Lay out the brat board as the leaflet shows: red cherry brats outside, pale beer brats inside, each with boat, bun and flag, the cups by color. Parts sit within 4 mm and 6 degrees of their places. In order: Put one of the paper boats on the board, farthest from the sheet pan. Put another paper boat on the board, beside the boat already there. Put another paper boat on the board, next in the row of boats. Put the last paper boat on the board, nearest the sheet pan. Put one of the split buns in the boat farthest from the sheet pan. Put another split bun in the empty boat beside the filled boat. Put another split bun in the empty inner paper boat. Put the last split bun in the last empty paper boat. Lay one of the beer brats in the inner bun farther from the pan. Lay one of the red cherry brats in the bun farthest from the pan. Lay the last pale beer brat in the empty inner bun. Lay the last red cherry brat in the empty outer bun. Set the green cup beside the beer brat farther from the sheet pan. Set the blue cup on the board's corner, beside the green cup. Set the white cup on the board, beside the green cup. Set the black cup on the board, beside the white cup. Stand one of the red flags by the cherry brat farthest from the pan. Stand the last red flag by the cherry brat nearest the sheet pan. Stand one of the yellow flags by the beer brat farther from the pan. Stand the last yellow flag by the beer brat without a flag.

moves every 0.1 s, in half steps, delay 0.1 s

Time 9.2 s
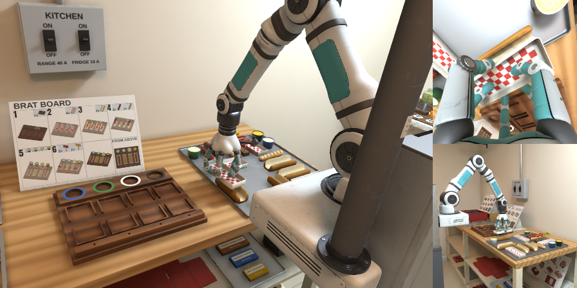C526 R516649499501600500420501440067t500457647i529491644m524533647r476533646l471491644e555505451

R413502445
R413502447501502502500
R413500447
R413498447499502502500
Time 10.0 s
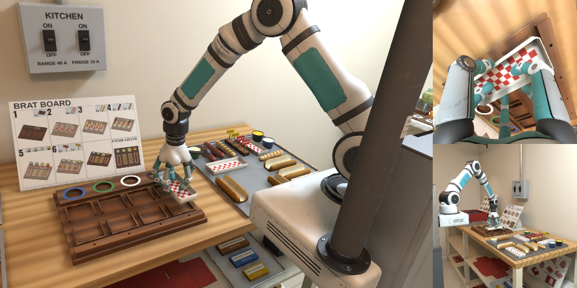C526 R476650475501600500418501442067t500456647i529491644m524533647r476533646l471491644e535511440

R415500446499502502500
R413500447498504501500
R413500447
R413500445501502502500
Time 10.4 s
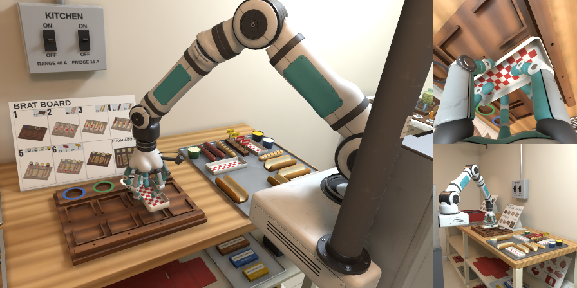C526 R453651462501600500417501445067t500456647i529491644m524532647r476532646l471491644e523520433

R413500445
R413500447499502502500
R415500446
R415502446501502502500m498491498r502491498
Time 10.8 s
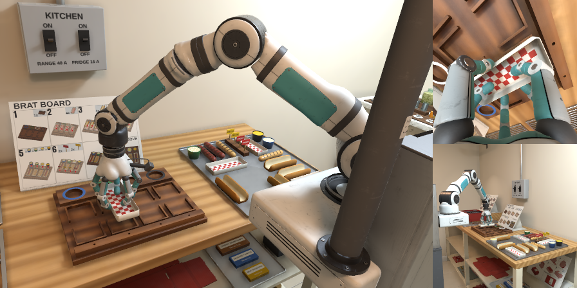C526 R433652450501600500416501446067t500456647i529491644m524532647r476532646l471491644e514530427

R420506449501502502500
R430510457500502500500
R452514469
R474516482
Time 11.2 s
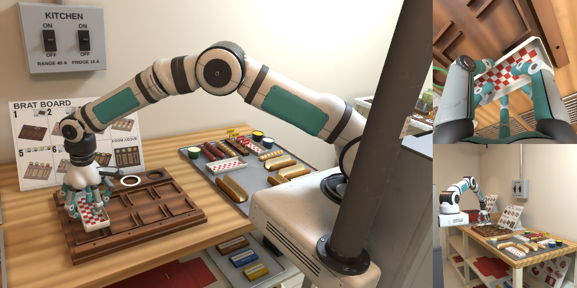C526 R419654441501600500415501447067t500456647i529491644m524532647r475532646l471491644e507541423

R492508494
R499502498
R502498499499500502500
hold
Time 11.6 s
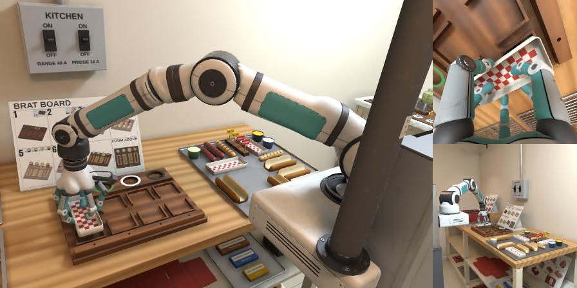C526 R416656440501600500415501447067t500456647i529491644m524532647r476532646l471491644e505546422

hold
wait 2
R502504499
R501512498
R501516498
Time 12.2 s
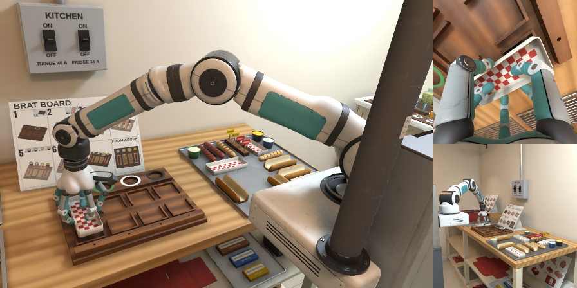C526 R416656440500600500415500447067t500456647i529491644m524532647r476532646l471491644e505546423

R503516497502500501500
R504514499
R504510499t500509498m499494498r501494498
R502504501t500503499m500498499r500498499
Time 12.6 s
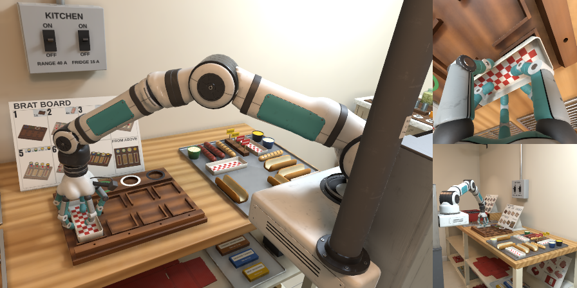C526 R416660440500600501415500447067t500456647i529491644m524532647r476532646l471491644e504548422

Rt500499500m500501500r500501500
R504498499i501500500l499500500
Ri502499500m501501500r499501500l498499500
Rt500499500
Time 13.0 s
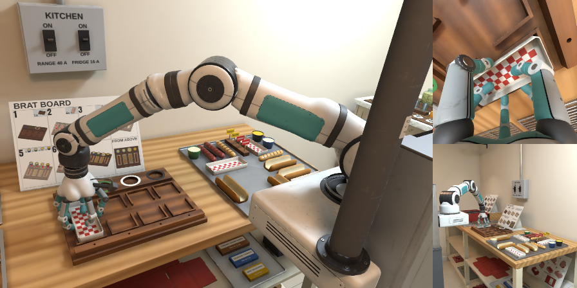C526 R416661440500600501415500447070t500454647i529491644m524533646r475533646l471491644e504548422

Rt500497500i504499500m503502500r497502500l496499500
Rt500494499i509497501m505506500r496505500l491497501
Rt500496499i513496502m506507500r497504500l487496502
Rt500499499i511496502m505507500r499503500l489496502
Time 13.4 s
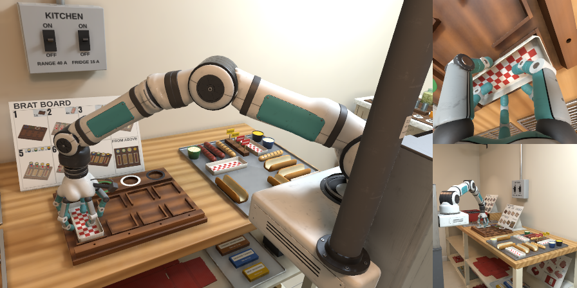C526 R416661440500600501415500447076t500451647i533489644m526535646r473535646l467489644e504548422

Rt500502500i508497502m502503500l492497502
Rt500503500m499500500
Rm498498500
hold
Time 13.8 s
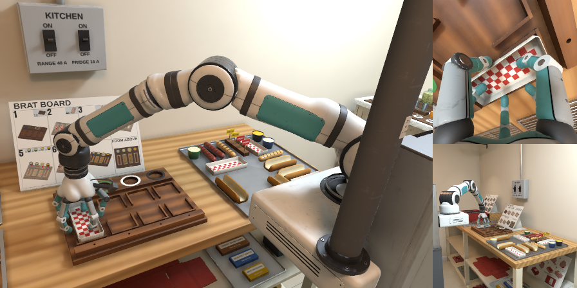C526 R416661440500600501415500447081t500451647i545485647m529540646r472538646l455485647e504548422

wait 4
R504496499
hold
hold
hold
R502482501
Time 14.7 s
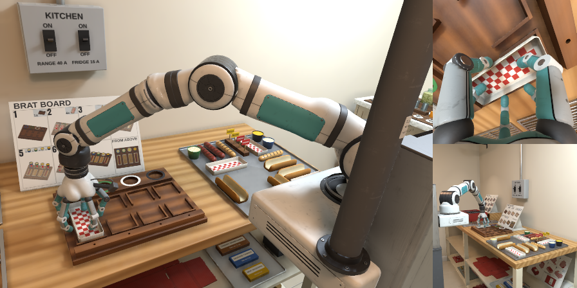C526 R416661440500600501415500447080t500452647i545485647m529539646r472538646l455485647e504548422

R505468503500502500500t500499500i502499500m501501500r499502500l498499500
R521462517500506500500
R540464535500512500500
R558472555498522501500t500499500
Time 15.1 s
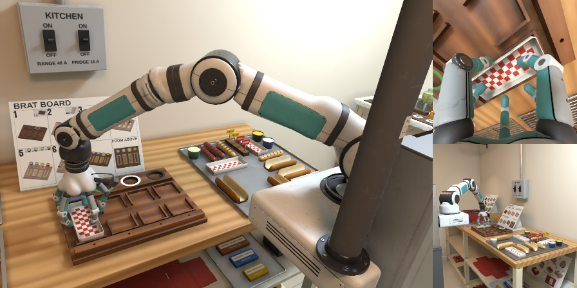C526 R418656441500600501414500449082t500451647i546485647m529540646r471539646l454485647e506544423

R572484567498530501500i501500500l499500500
R578492572500532500500
R580494572500532500500
R580496572500532500500
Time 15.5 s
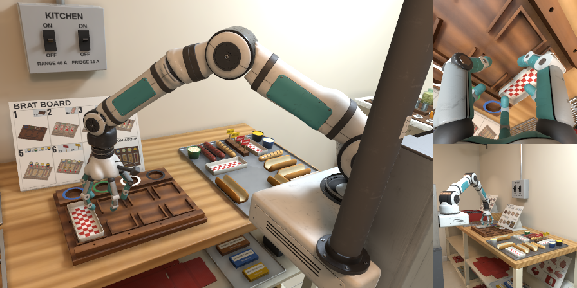C526 R432652455499600500406499467083t500450647i547485647m529540646r471540646l453485647e513532430

R578496574500532500500
R578496574499534498500
R578496572499534498500
R580496572502532499500
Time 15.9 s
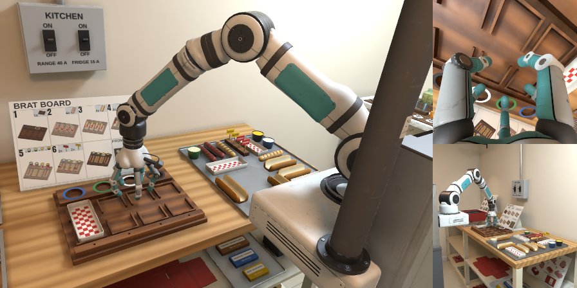C526 R449652472499600500400499492083t500450647i547485647m529540646r471540646l453485647e521525438

R580496572502532499500
R578496572500532500500
R578496574500532500500
R578496574499534498500
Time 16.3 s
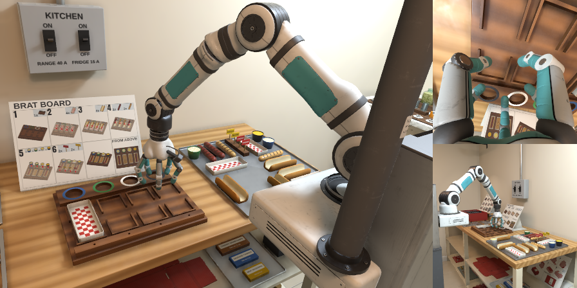C526 R466652488499600500401499517083t500450647i547485647m529540646r471540646l453485647e529520445

R578496572499534498500
R578496572502532499500
R580496572502532499500
R580496574500532500500
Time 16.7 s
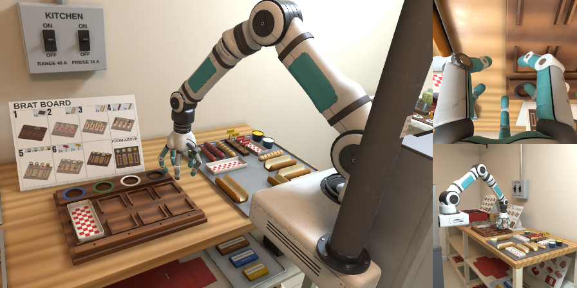C526 R485651506499600500410499544083t500450647i547485647m529540646r471540646l453485647e539518455

R578498574500534500500
R578498572500534500500
R578496572500532500500
R578496572502532499500
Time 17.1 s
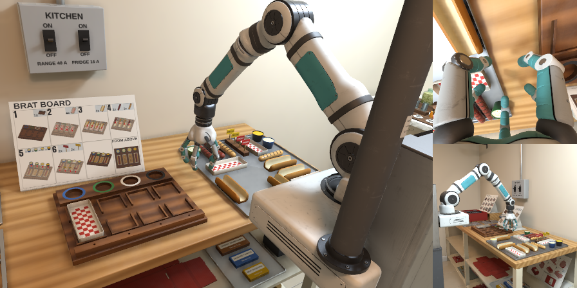C526 R500651520499600500422500563083t500450647i547485647m529540646r471540646l453485647e546519461

R578498572502532499500
R572502567500530500500
R564508561499528498500
R546514541501518498500
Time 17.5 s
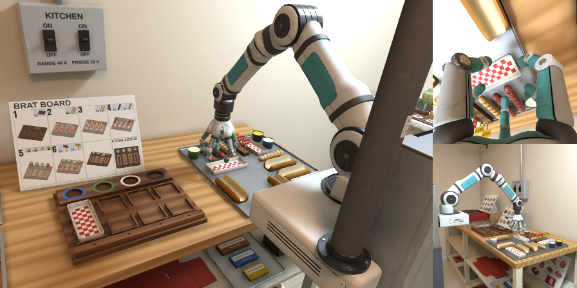C526 R516651536499600500440500580083t500450647i547485647m529540646r471540646l453485647e554521469

R527516522502508499500
R510508508
R504502501
hold
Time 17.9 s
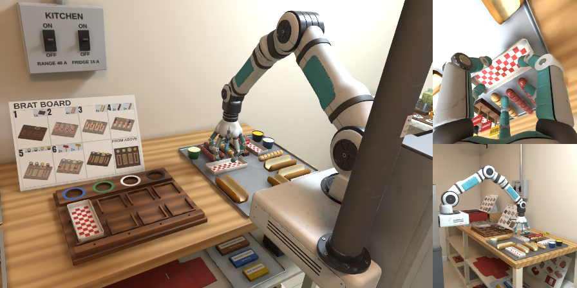C526 R523654543499600500447500585083t500450647i547485647m529540646r471540646l453485647e556525473

hold
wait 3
R499498498
hold
hold
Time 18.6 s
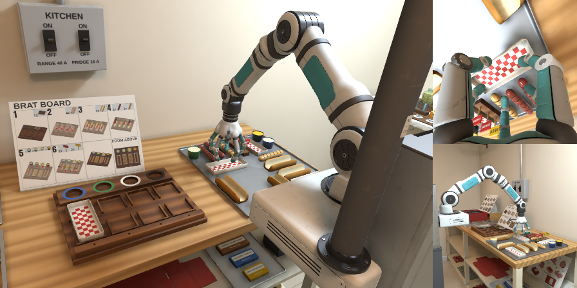C526 R522654542500600500447500585083t500450647i547485647m529540646r471540646l453485647e556525473

hold
R504512499500502500500
R504526499
R504534499
R502534499
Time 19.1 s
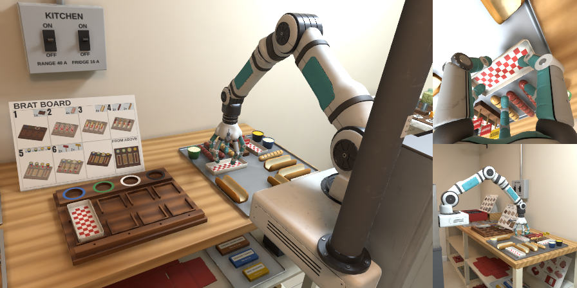C526 R523658542500600500448500585083t500450647i547485647m529540646r471540646l453485647e555528474

R501532498500500500500
R501522498
R502512499
hold
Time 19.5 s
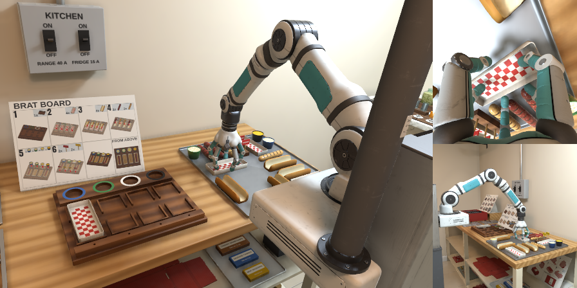C526 R523665542500600500448500585083t500450647i547485647m529540646r471540646l453485647e554531476

hold
Rt500502500i498501500m499499500r501499500l502501500
R501498498t500505500i495502500m497496500r503496500l505502500
Rt500508500i492503500m495494500r505493500l508503500
Rt500510500i490503500m494492500r506491500l510503500
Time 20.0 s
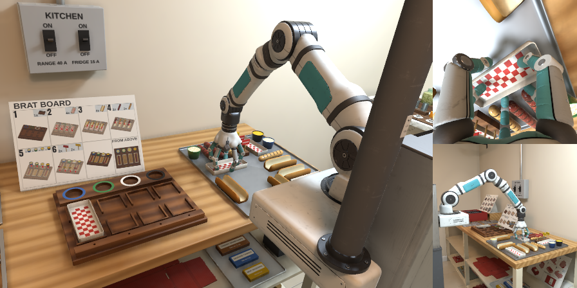C526 R523665542500600500448500585078t500453647i545486647m528538646r473538646l455486647e554531476

Rt500502500i498500500m499499500r501499500l502500500
Rt500503499i496501499m497496499r503496499l504501499
Rt500506497i494502497m495493497r505493497l506502497
Rt500507498
Rt500509498i494502498m495493498r505492498l506502498
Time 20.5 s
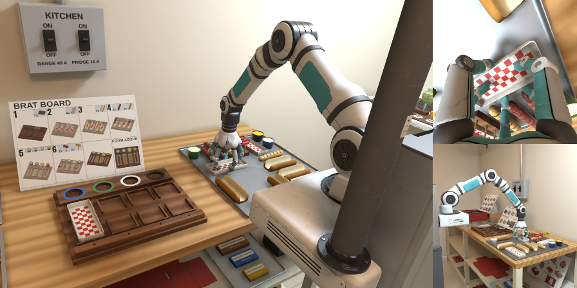C526 R523665542500600500448500585068t500456646i535488645m524534646r476534646l465488645e554531476

Rm497494499
Rm498494499r503492498
R502496499
R502484499
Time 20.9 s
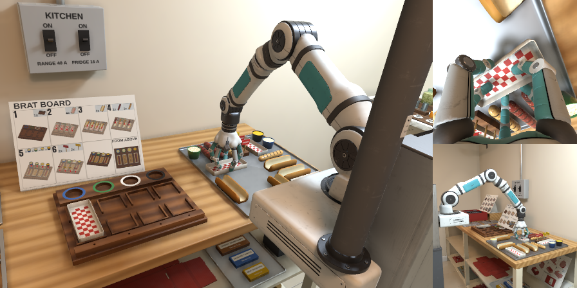C526 R523665542500600500448500585067t500456647i531490644m523533646r476533646l469490644e554531476

R499468498
R493452489500506500500
R481446476500512500500
R461456457500522500500m499494499r502492498
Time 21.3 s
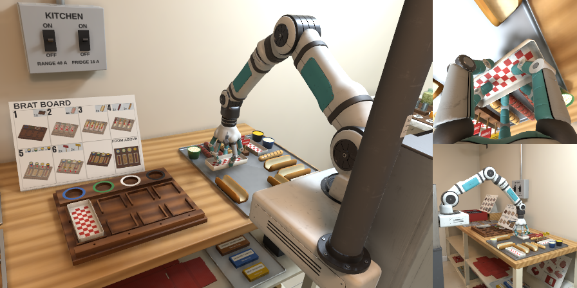C526 R520656540500600500452500587067t500456647i531490644m523533646r476533646l469490644e555525472

R444470440500532500500
R436484432498536501500
R436494430498536501500
R436498430500534500500
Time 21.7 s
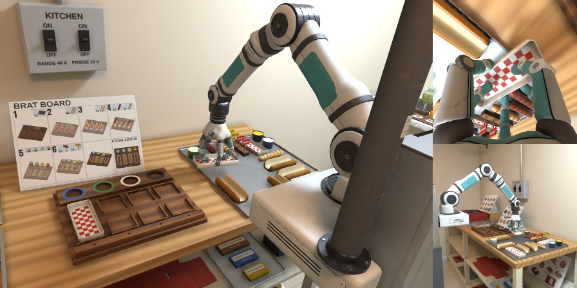C526 R509652528500600500472500596067t500456647i531490644m524532646r476533646l469490644e550520466

R436498430500534500500m499494499r501492499
R436496430498536501500
R436498430499536502500
R436498430501536502500
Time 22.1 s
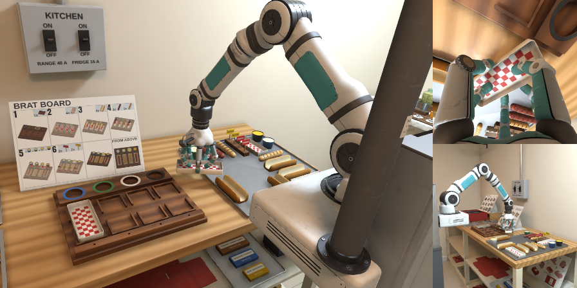C526 R494652513500600500499500600067t500456647i531490644m524532646r476533646l469490644e543518459

R436498430500536500500
R436498432500536500500
R436498432499534502500
R437496430499534502500m500494499r501491498
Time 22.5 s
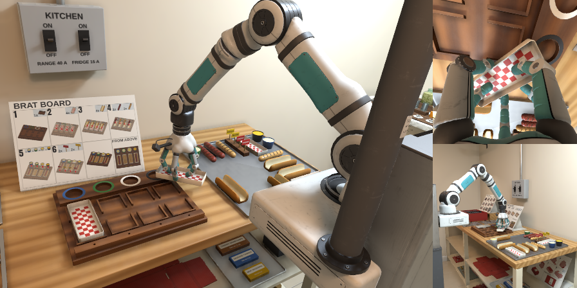C526 R479652498500600500526500596067t500456647i531490644m524532646r476533647l469490644e536518451

R437496430500536500500
R436498430500536500500
R436498432501536502500
R436496432499536502500
